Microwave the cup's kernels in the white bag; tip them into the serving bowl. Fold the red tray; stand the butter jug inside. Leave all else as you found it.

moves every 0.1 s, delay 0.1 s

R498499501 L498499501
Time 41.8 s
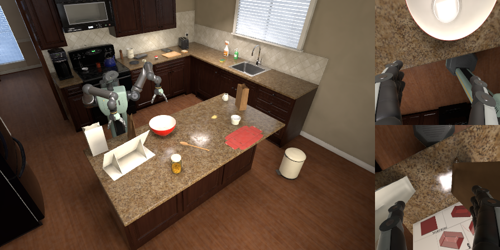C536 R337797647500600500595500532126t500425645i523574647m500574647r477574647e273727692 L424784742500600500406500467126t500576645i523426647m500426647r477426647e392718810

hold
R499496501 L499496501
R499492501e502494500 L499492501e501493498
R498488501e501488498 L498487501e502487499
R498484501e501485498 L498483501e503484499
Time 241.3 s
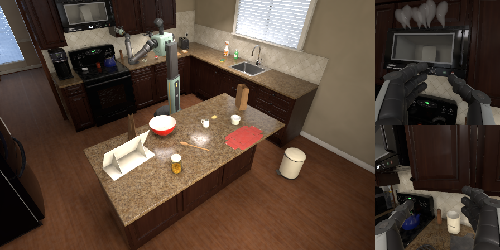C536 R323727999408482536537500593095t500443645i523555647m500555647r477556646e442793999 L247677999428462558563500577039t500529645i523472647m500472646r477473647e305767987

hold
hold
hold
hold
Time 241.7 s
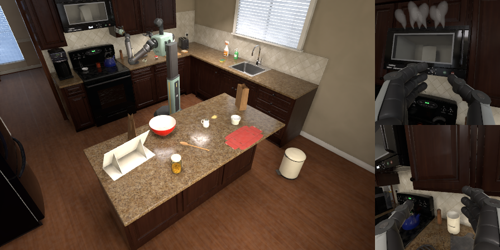C536 R323727999408482536537500593095t500443645i523555647m500555647r477556646e442793999 L247677999428462559563500577039t500529645i523472647m500472646r477473647e305767987

hold
hold
hold
hold
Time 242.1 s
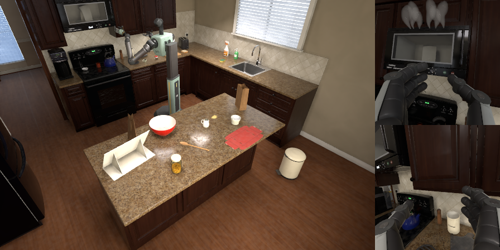C536 R323727999408482536537500593095t500443645i523555647m500555647r477556646e442793999 L247677999428462558563500577039t500529645i523472647m500472646r477473647e305767987

hold
hold
hold
hold
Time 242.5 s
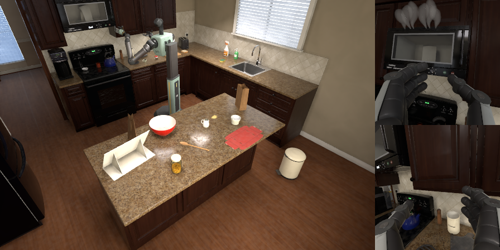C536 R323727999408482536537500593095t500443645i523555647m500555647r477556646e442793999 L247677999428462558563500577039t500529645i523472647m500472646r477473647e305767987

hold
hold
L493495523500502500500
L484490547500505500500
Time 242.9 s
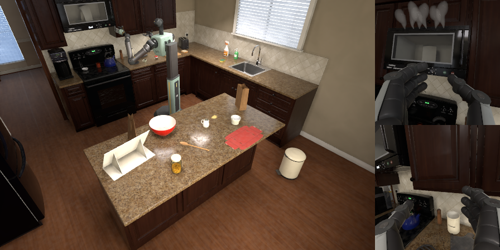C536 R323727999408482536537500593095t500443645i523555647m500555647r477556646e442793999 L247677999428462558563500577039t500529645i523472647m500472646r477473647e305767987

L480488558500506500500
L480489559500506500500
L482488557500506501500e487483545
L483487554500506501500e488478542
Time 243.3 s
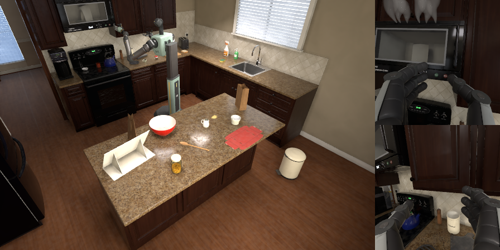C536 R323727999409483536537500593095t500443645i523555647m500555647r477556646e442793999 L238673999433463564569499572039t500529645i523472647m500472646r477473647e298763999

L482487553500505500500e491477544
L482488553500505500500e494475544
L481488555500506500500e496472543
L480488555500506500500e497467543
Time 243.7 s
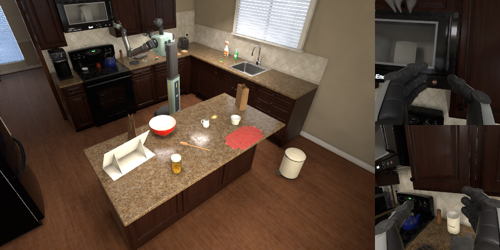C536 R323727999409482536537500593095t500443645i523555647m500555647r477556646e442793999 L230668999438462569575500566039t500529645i523472647m500472646r477473647e294753999

L478487553499504500500e500463541
L476484549499503501500e501454542
L476482540
L476482533
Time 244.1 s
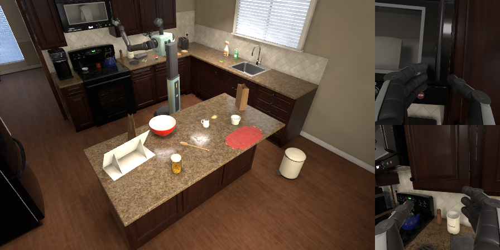C536 R323727999409482536537500593095t500443645i523555647m500555647r477556646e442793999 L220662999444463574579501561039t500529645i523472647m500472646r477473647e294737999

L480485525
L490491513
L497497501
hold
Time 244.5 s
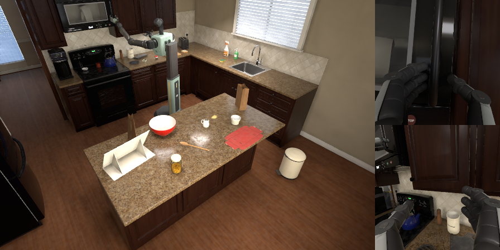C536 R323727999409482536537500593095t500443645i523555647m500555647r477556646e442793999 L212656999444462574580501560039t500529645i523472647m500472646r477473647e297720999

hold
hold
hold
L502500498
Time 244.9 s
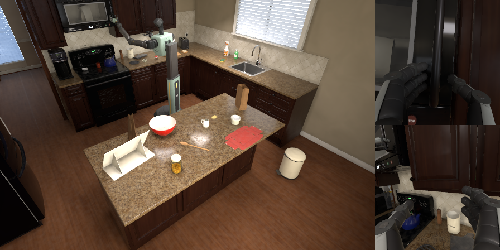C536 R323727999408482536537500593095t500443645i523555647m500555647r477556646e442793999 L211656999444462574580501561039t500529645i523472647m500472646r477473647e297720999

hold
hold
hold
Lt500499500i500501500r500501500
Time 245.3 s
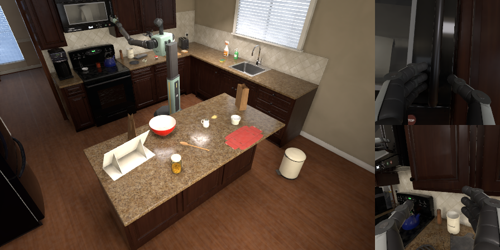C536 R323727999409482536537500593095t500443645i523555647m500555647r477556646e442793999 L211657999444463574580501561039t500529645i523472647m500472646r477473647e297720999

Lt500495500i500504500m500504500r500505500
Lt500494500i500505500m500505500
Lt500494500i500505500r500506500
Lt500494500i500505500m500505500r500506500
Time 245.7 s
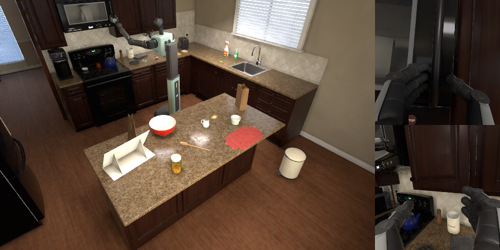C536 R323727999408482536537500593095t500443645i523555647m500555647r477556646e442793999 L211656999444463574580501561033t500526645i523475647m500475646r477476647e297720999

Lt500494500i500505500m500505500r500506500
Lt500494500i500505500m500505500r500506500
Lt500494500i500500499m500505500r500506500
Lt500494500i500499500m500505500r500506500
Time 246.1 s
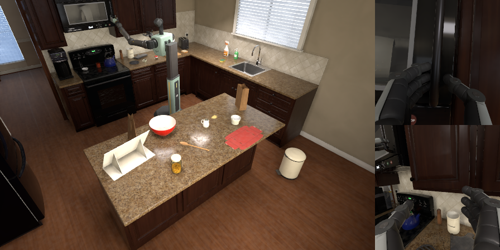C536 R323727999408482536537500593095t500443645i523555647m500555647r477556646e442793999 L211656999444463574579500561021t500519645i523480647m500481646r477483647e297720999

Lt500494500m500505500r500506500
Lt500494500m500499500r500506500
Lt500494500m500499500r500506500
Lt500494500r500506500
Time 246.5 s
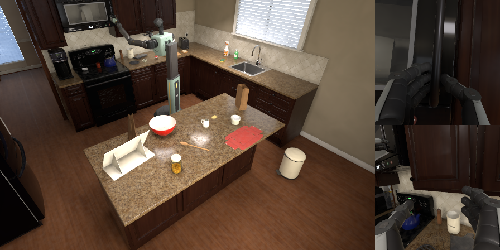C536 R323727999408482536537500593095t500443645i523555647m500555647r477556646e442793999 L211657999444463574579500561012t500513645i523479647m500483647r477489647e297720999

L502499497t500498499i500502499m500503499r500502499
Lt500488494i500508498m500510497r500506497
Lt500479488i500514496m500515495r500512494
Lt500475484i500516495m500517494r500514493
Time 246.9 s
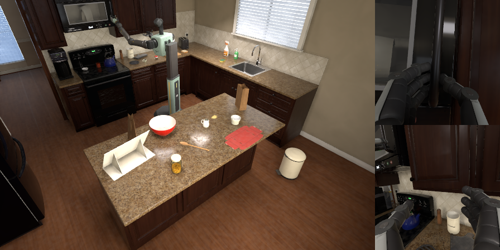C536 R323727999408482536537500593095t500443645i523555647m500555647r477556646e442793999 L211657999444463574580501561009t500510645i523480647m500483647r477493647e297720999

Lm500515494r500512494
Lt500476485i500516494m500515494
Lt500479488i500518494m500512495r500507498
Li500518493r500506498
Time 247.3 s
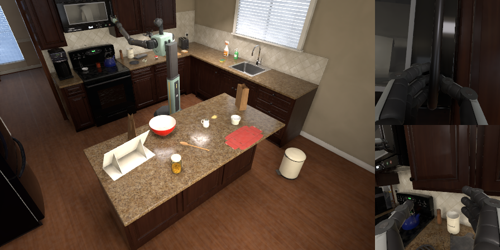C536 R323727999409482536537500593095t500443645i523555647m500555647r477556646e443793999 L211656999444462574580500560000t500504642i523481646m500488645r477499643e297719999

Lt500481489
L504499491
L507499485500501500500
L510499479501502500500
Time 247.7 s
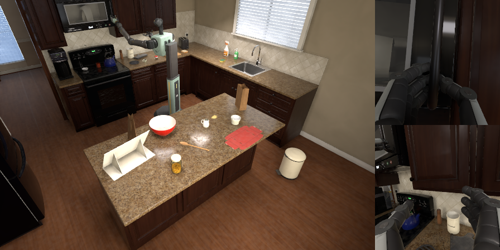C536 R323727999409482536537500593095t500443645i523555647m500555647r477556646e443793999 L211657999444463574580500560000t500504642i523481646m500489645r477499644e297720999

L512499474501503500500
L514499470500505500500i500518494m500511496
L518499466500507500500t500483489i500508498m500513495r500504498e491520472
L520499462500508501500t500483489i500505499m500514495e490519467
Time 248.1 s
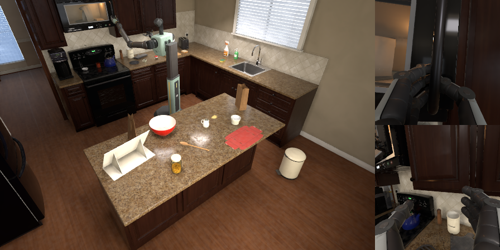C536 R323727999408482536537500593095t500443645i523555647m500555647r477556646e442793999 L216656999448463577583499556000t500500641i523491643m500488646r477505641e294729999

L522499455500510501500t500483489r500502500e492521462
L522500450500511501500t500483489i500505498r500500501e493519461
L521499449501511501500i500506498m500516494e494514462
L519499450501510500500
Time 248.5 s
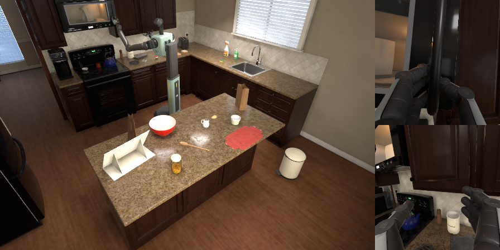C536 R323727999408482536537500593095t500443645i523555647m500555647r477556646e442793999 L226656999458463583589500545000t500498640i523492644m500487646r477508640e290738999

L517499451500510500500t500483488
L515500451500510501500
L514500451500510501500r500500501
L512500451500511500500
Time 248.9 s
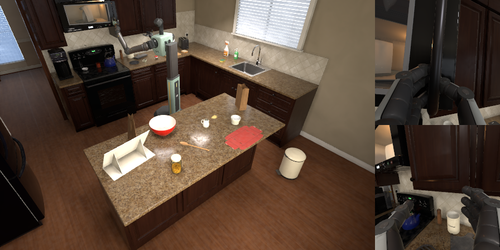C536 R323727999408482536537500593095t500443645i523555647m500555647r477556646e442793999 L234656999471462588595500532000t500498640i523492644m500487646r477508640e289742999

L511499450500511500500t500482488
L510500450500510501500
L508500450500510501500
L506500449500510500500
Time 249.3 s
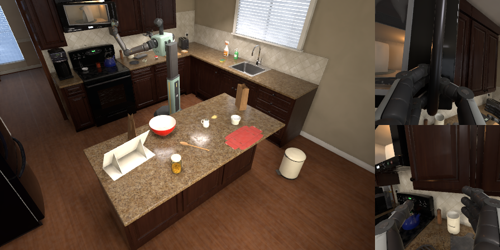C536 R323727999408482536537500593095t500443645i523555647m500555647r477556646e442793999 L239656999484463591599500517000t500497640i523492644m500487646r477508640e289743999

L505500450500510500500t500482487
L503500450501510501500m500517493
L501500450501510501500
L500501451500510500500e504482471
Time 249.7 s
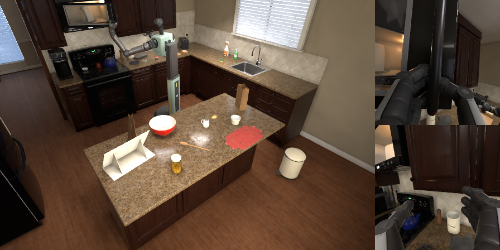C536 R323727999408482536537500593095t500443645i523555647m500555647r477556646e442793999 L241656999498462593600500503000t500497640i523493644m500487647r477508640e290741992

L499501450499510500500r500499501
L497501451500510500500
L496501455500510500500t500482487i500504499
L496501461500508500500
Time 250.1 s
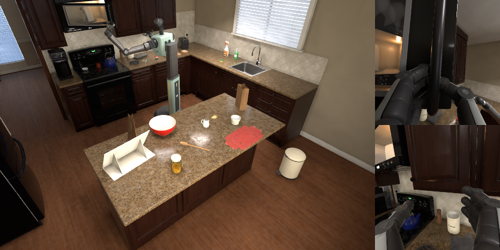C536 R323727999408482536537500593095t500443645i523555647m500555647r477556646e442793999 L242656999509463592600500490000t500497640i523493644m500487647r477508640e292732980

L496501470500506500500t500481486i500503499e507469480
L497501480500504500500e507476483
Re499500500 L498501490500502500500e504487491
hold
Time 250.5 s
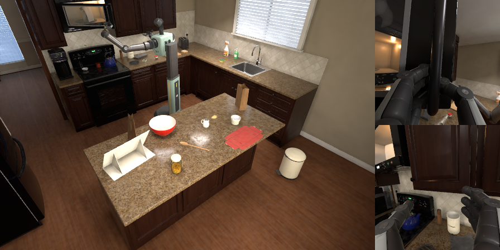C536 R323727999409482536537500593095t500443645i523555647m500555647r477556646e442792999 L240656999519462591598500479000t500497640i523494644m500486647r477509641e295720971

L500501501
hold
hold
L502499500t500481486i500502499
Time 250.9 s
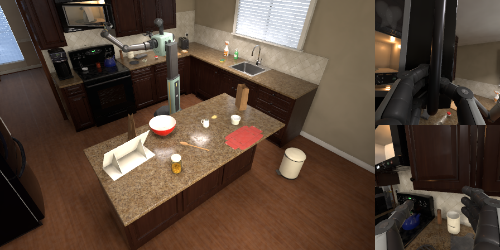C536 R323727999408482536537500593095t500443645i523555647m500555647r477556646e442793999 L240656999520463591598500478000t500497640i523494644m500486646r477509640e296719971

hold
Lm500518493
hold
L502499501
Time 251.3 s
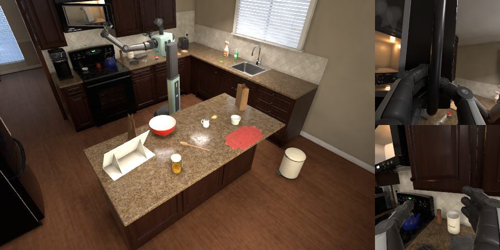C536 R323727999408482536537500593095t500443645i523555647m500555647r477556646e442793999 L240656999520463591598499478000t500496640i523493644m500486647r477508641e296719971

hold
hold
L502499500t500482485
L502499500500500500500m500517494
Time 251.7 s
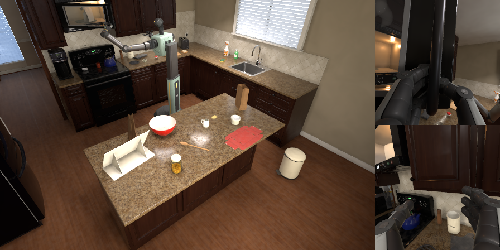C536 R323727999408482536537500593095t500443645i523555647m500555647r477556646e442793999 L240656999520463591598499478000t500496640i523493644m500486647r477508641e296720971

Lt500483485
L502499501t500484485m500516494
hold
Lm500515494
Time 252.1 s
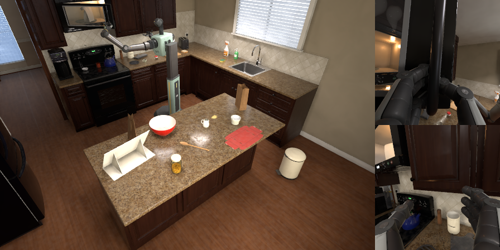C536 R323727999408482536537500593095t500443645i523555647m500555647r477556646e442793999 L240656999520463591598499479000t500496639i523493644m500486647r477508640e296719970

Lt500493493i500501500m500507498
Lt500503499i500500501m500497501r500500501
Lt500505499i500499500m500495501r500499500
Lm500495501
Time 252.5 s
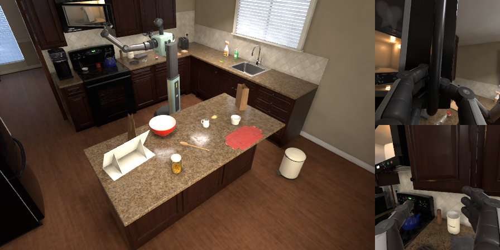C536 R323727999408482536537500593095t500443645i523555647m500555647r477556646e442793999 L240656999520463591598499479000t500497638i523493644m500486646r477509640e296719971

Lt500503500i500499499m500495501r500498500
Li500498500r500498500
Lt500504501i500495500m500494501r500495501
Lt500513504i500488501m500491500r500484503
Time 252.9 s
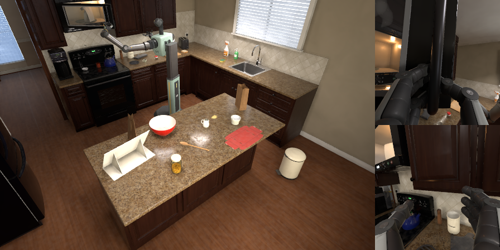C536 R323727999408482536537500593095t500443645i523555647m500555647r477556646e442793999 L240656999520463591598499478001t500501638i523491644m500482647r477507640e296719971

Lt500518506i500483502m500488500r500479505
Lt500520505i500484502m500489499r500481504
Lt500519503i500487501m500491499r500478503
Lt500517502i500489501m500491500r500481502
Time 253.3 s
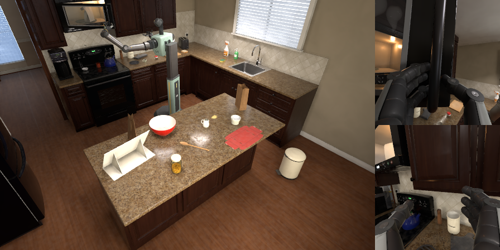C536 R323727999408482536537500593095t500443645i523555647m500555647r477556646e442793999 L240656999520463591598499478023t500514642i523479646m500473647r477491644e296719971

Lm500495500r500486501
Li500497500m500498500
Lt500503501m500502500
Li500502500
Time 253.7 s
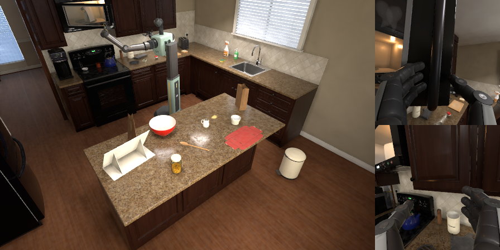C536 R323727999408482536537500593095t500443645i523555647m500555647r477556646e442793999 L240656999520463591598499478050t500532644i523466647m500464647r477471646e296719971

Li500502500m500503500
Li500502500m500503500
Lm500503500
hold
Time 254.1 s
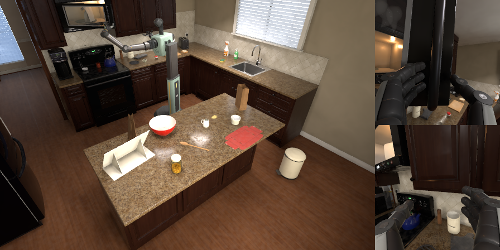C536 R323727999408482536537500593095t500443645i523555647m500555647r477556646e442793999 L240656999520463591598499478049t500533645i523468647m500466647r477470646e296719971

hold
L504499502
L505499503
L504499503
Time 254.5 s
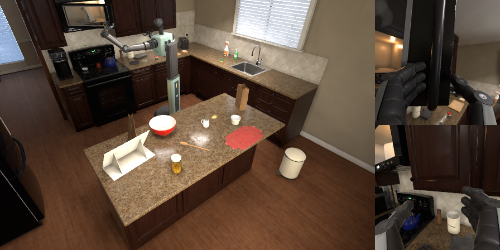C536 R323727999408482536537500593095t500443645i523555647m500555647r477556646e442793999 L240656999520463591598499478047t500533645i523468647m500468647r477469646e295720971

L503499502
hold
hold
R501477493500503501500t500498500i500503500m500503500r500502500 L498506484500500501500
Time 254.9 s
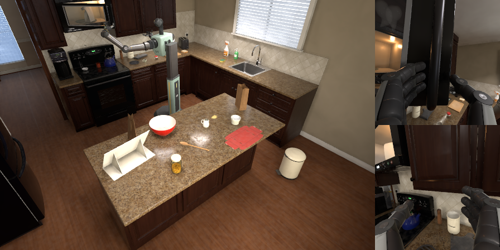C536 R323727999408482536537500593095t500443645i523555647m500555647r477556646e442793999 L241656999520463591598499478047t500533645i523468647m500468647r477469646e295720971

R500454485501505501500t500494500i500506500m500507500r500506500 L493515468
R499444481501506501500t500491500i500509500m500510500r500509500 L493523462500496500500
R500447482501506501500t500491500i500511500m500511499r500511500 L498529470499492500500
R500459486500505501500t500488499i500509500m500510499r500509500 L502526485499492500500
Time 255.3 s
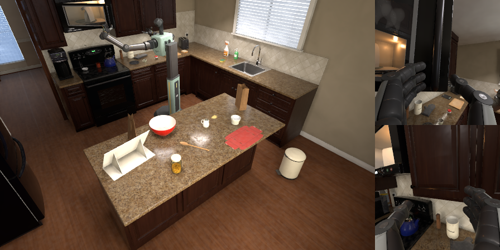C536 R322711999411481542542500591106t500438645i523561647m500561647r477561647e433789999 L238662999518462591598500481047t500533645i523468647m500468647r477469646e299717965

R501473492500504500500t500489500i500507500m500508500r500507501 L505518498499493500500
R502479497500503500500i500506500m500506500r500506500 L507515503499493500500e505536500
R503480497500502501500 L508514502499493500500
R502479493501502501500 L508514500499492500500
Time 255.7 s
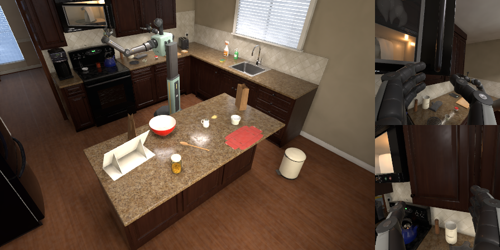C536 R322697999414480547548500588126t500425645i523572647m500573647r477573647e421782999 L237672999507464593600499493047t500533645i523468647m500468647r477469646e301732963

R501469489501503501500e473479512 L509520501499490500500
R500458486500504501500e457468514 L510530502498486500500
R500451485500506501500e435467499 L511535503498483499500e525557507
R500447483501506501500e424466484 L512537505498481499500e531556507
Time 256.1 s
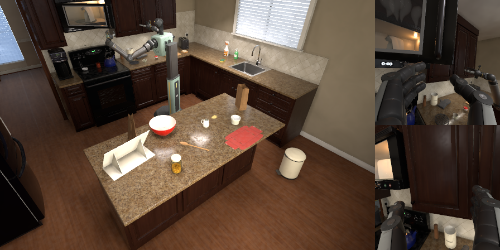C536 R322684999417479551552500585126t500424645i523574647m500574647r477574646e409773999 L240682999491467594600499509047t500533645i523468647m500468647r477469646e306751965

R499445482501506501500e435458486 L513538506497481500500
R501444482500507501500e454448498 L513538506497481500500
R502445483500507501500e469442507 L514537507497481500500
R503445484501506501500 L515538508497481500500
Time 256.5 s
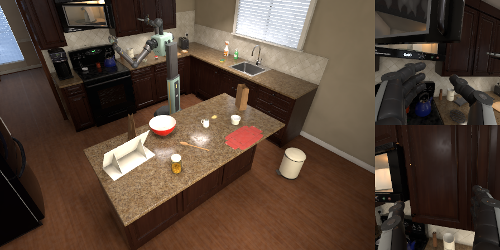C536 R320661999422477559560500580126t500424645i523574647m500574647r477574646e380755999 L243700999464471589593499537047t500533645i523468647m500468647r477469646e321775970

R503458488501505501500 L512529507498485499500
R503480494 L506513503
R502496500
R500500501
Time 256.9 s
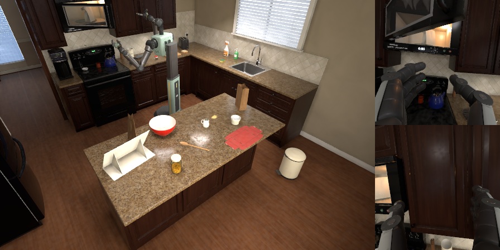C536 R321644999427476564566500575126t500424645i523574647m500574647r477574646e373737999 L247712999446473580583500556047t500533645i523468647m500468647r477469646e334788977

hold
hold
hold
R505499502
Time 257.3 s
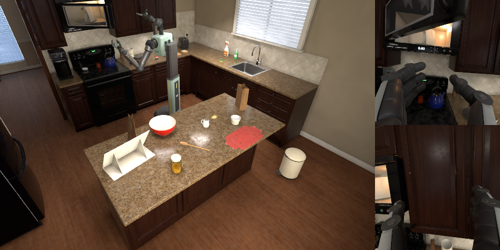C536 R320644999427476564566500575126t500424645i523574647m500574647r477574646e373737999 L247712999446474580583500556047t500533645i523468647m500468647r477469646e333788976

R505500502
hold
hold
R502499501
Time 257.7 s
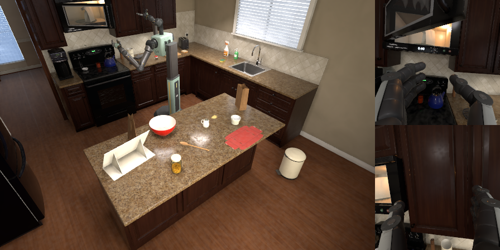C536 R321644999427476563566500576126t500424645i523574647m500574647r477574646e373737999 L247712999446474580583500555047t500533645i523468647m500468647r477469646e333788976

hold
B502501501
B508505505
B516511511
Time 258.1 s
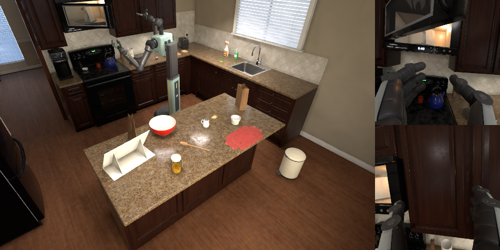C536 R320644999427476563565500576126t500424645i523574647m500574647r477574646e373737999 L247712999446473580583500556047t500533645i523468647m500468647r477469646e333788976

B523517516
L495503499500500500500 B530522521
L496502497 B536526525
B542530529
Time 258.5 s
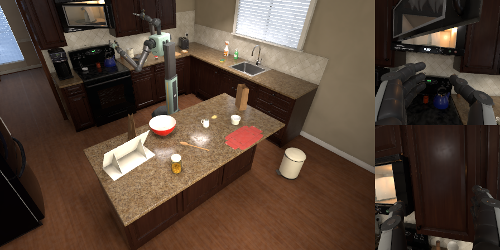C536 R304644999424476560562500579126t500424645i523574647m500574647r477574646e356737999 L237712999443474578580500559047t500533645i523468647m500468647r477469646e325788972

B546533532
B549535535
B551537536
B553539537
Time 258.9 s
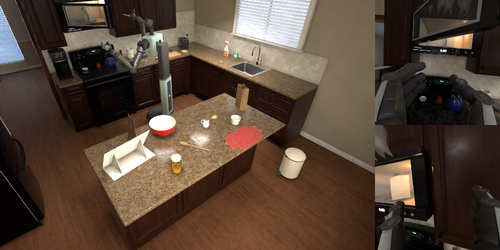C536 R268644999418476552554500584126t500424645i523574647m500574647r477574646e320737999 L216712999435474572574500567047t500533645i523468647m500468647r477469646e309788961

B553539537
B551538537
L502499500 B549536535
B547534533
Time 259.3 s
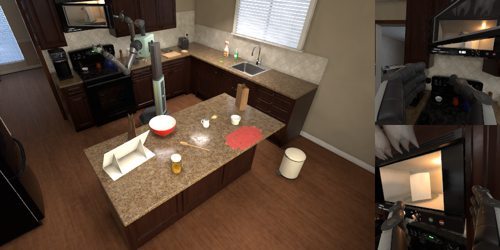C536 R233644999413476544545500589126t500424645i523574647m500574647r477574646e281737999 L197712976429474565567500574047t500533645i523468647m500468647r477469646e292788946

B542530529
B537527526
B532523522
B525517517
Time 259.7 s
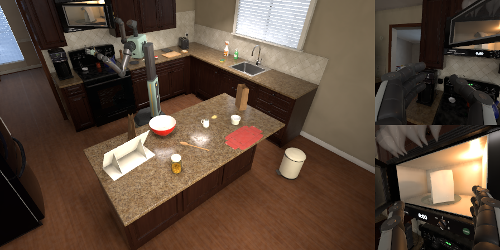C536 R198644999409476535536500593126t500424645i523574647m500574647r477574646e249737999 L180712950422473557559500581047t500533645i523468647m500468647r477469646e279788932

B517511512
B509506507
hold
hold
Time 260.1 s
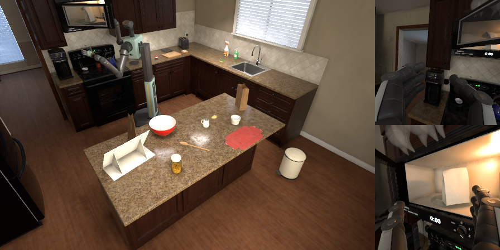C536 R185644999408476531532500595126t500424645i523574647m500574647r477574646e236737999 L174712940420474554556500583047t500533645i523468647m500468647r477469646e274788926

hold
hold
hold
hold
